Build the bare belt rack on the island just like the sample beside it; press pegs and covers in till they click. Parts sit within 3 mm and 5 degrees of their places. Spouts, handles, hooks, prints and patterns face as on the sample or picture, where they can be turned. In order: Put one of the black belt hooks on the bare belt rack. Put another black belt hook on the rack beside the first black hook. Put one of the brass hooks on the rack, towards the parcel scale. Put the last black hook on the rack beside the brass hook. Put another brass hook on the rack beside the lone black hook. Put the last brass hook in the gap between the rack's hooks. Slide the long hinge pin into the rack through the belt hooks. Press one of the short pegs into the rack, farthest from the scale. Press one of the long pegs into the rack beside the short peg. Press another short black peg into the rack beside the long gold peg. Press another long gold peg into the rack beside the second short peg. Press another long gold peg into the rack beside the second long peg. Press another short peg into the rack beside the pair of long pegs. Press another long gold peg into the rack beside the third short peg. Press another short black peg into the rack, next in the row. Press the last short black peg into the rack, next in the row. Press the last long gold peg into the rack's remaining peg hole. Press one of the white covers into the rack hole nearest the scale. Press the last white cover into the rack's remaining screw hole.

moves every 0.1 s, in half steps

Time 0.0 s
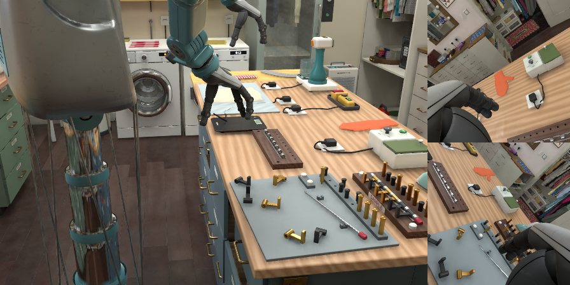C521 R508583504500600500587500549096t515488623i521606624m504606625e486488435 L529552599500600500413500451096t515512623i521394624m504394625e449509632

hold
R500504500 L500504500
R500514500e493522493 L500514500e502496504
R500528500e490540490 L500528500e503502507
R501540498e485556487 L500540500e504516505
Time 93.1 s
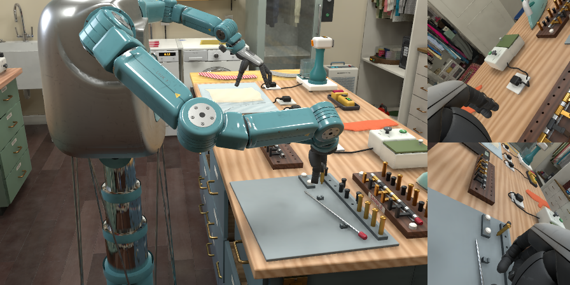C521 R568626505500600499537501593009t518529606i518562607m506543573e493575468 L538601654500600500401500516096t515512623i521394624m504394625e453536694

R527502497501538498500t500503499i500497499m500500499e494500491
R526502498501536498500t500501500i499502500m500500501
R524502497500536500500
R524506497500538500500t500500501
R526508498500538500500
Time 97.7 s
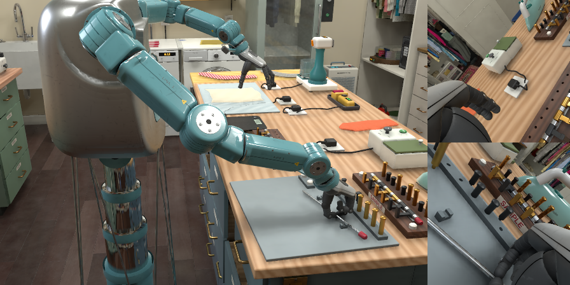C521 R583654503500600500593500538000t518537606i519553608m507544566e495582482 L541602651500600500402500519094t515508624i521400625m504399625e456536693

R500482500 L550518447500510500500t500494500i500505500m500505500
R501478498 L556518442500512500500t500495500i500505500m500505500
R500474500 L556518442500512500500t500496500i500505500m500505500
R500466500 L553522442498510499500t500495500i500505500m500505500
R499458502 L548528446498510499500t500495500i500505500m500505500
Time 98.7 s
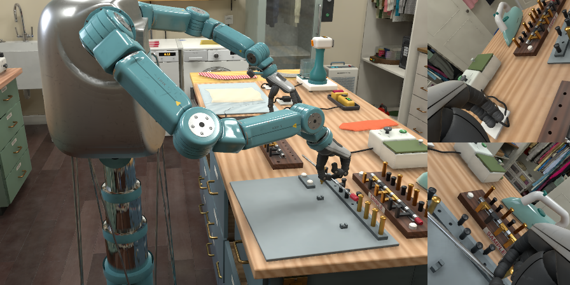C521 R579630514500600500595500531000t518537606i519553608m507544566e492582474 L564620627500600500406500533061t516492624i521416625m504415625e484545673

R468474590500514500500 L506554495t500496500i500505500m500505500
R465490595499516502500 L502552497t500496500i500505500m500505500
R466502596500516503500 L501550498t500496500i500505500m500505500
R467512595502516501500 L500544500t500496500i500505500m500505500
R468522590500516500500 L500536500t500496500i500505500m500505500
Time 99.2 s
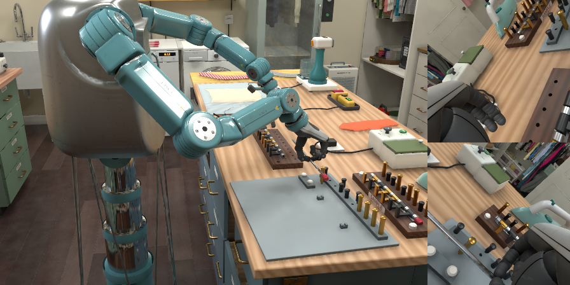C521 R570630539499600500599501516000t518537606i519553608m507544566e491588486 L564633626500600500406500534048t516486624i521424625m504422625e486552669

R473540576500512500500 L500522500t500496500i500505500m500505500
R478556558500510500500 Lt500496500i500505500m500505500
R487562532 Lt500496500i500505500m500505500
R494558513e492508514 Lt500496500i500505500m500505500
R499548502 Lt500495500i500505500m500505500
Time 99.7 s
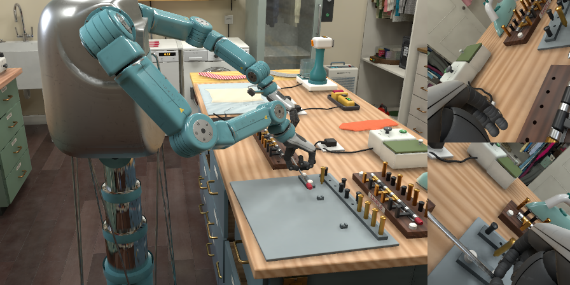C521 R566644550499600500599501510000t518537606i519553608m507544566e488592497 L564635626500600500406500534034t516481624i521432625m504430625e486554668

R501540498 Lt500495500i500505500m500505500
R500534500 Lt500495500i500505500m500505500
R500528500 Lt499495500i500505500m500505500
R500524500 Lt499495500i500505500m500505500
R498522499 Lt500495500i500505500m500505500
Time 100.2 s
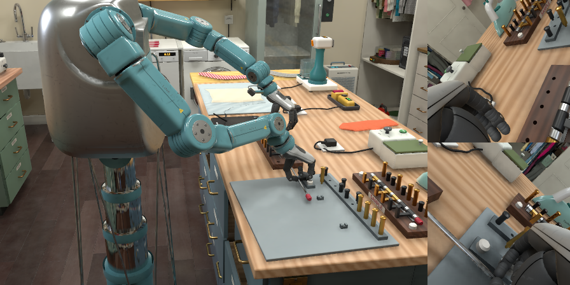C521 R566652550499600500599501511000t518537606i519553608m507544566e488593499 L564635626500600500406500534019t515473625i521440626m504438625e486554668

Lt500495500i500505500m500505500
R500504500 Lt500495500i500506500m500505500
Lt500495500i500506500m500505500
Lt500495500i500506500m500505500
Lt500495500m500505500
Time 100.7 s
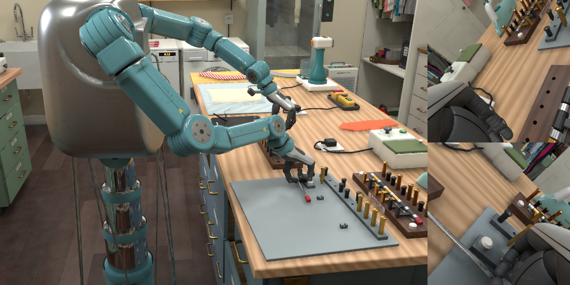C521 R566653550500600500599500511000t518537606i519553608m507544566e487594500 L564635626500600500406500534004t515466625i521448626m504446626e486554668

Lt500494500m500505500
Rt500502499i500498499 Lt500494500
Rt500501500i500499500 Lt500494500
Rt500499500i500501500 Lt500497499i500502499m500501499
Rt500498500i500502500 Lt500495498i500504498m500501499
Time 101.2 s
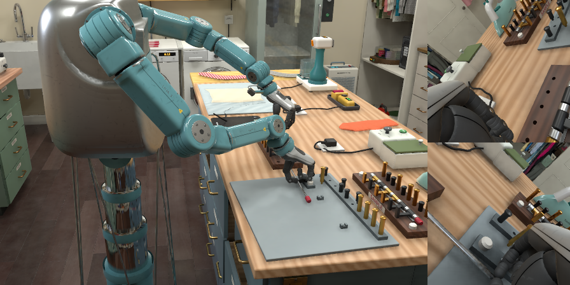C521 R566653550500600500599500511000t518536606i519553607m507544566e487594500 L564635626500600500406500534000t515460625i521449626m504450625e486554668

Rt500498500i500503500 Lt500497499i500503499
Rt500497500i499504500 Lt500496499i500503499
Rt500495501i499508501m500500501
Rt500498500i498509501m500501503
Ri499509501m500501504
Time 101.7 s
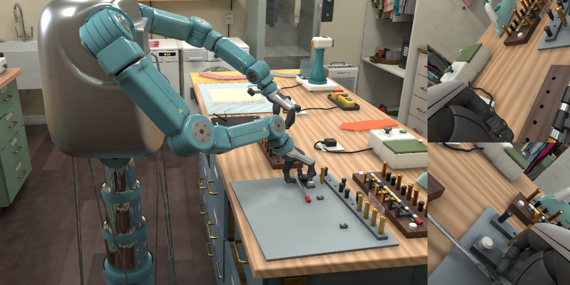C521 R566653550500600500599500511005t518532606i518560607m507544568e487594500 L564635626500600500406500534000t515459624i521449626m504450625e486554668

R501502498i499507502m500501504
R501498498i499507502m500500503
R503480500m500500504
R504460508m499500505
R500444534i500500501m500499503
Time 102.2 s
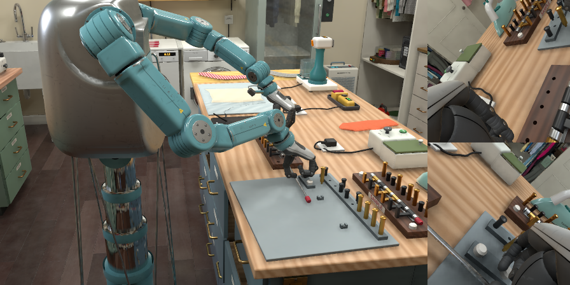C521 R566648551500600500599500511008t518532606i517567608m506544574e488593499 L564635626500600500406500534000t515459624i521449626m504450625e486554668

R492444563i500497500
R489464585500498500500i500496499 L499500502
R488490597
R490510576e509486560
R494516550i500499500e510484534
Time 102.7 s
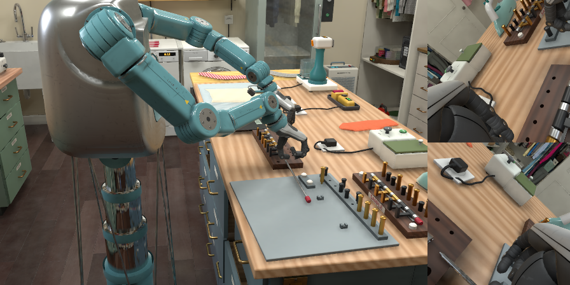C521 R564643572500600500599501511006t518532606i518563608m507543575e490590513 L564635626500600500406500534000t515459624i521449626m504450625e486554668

R497514522
hold
R500502500500498500500
hold
hold
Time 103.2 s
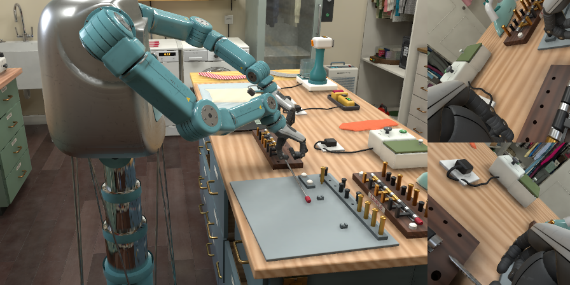C521 R563644574500600500599500512005t518532606i518562608m507543575e491589515 L564635626500600500406500534000t515459624i521449626m504450625e486554668

R501508498 L500516500
R500516500 L500534500
R499522502 L500544500
R500522500e503496502 L500546500
R500522500e507494500 L499542502
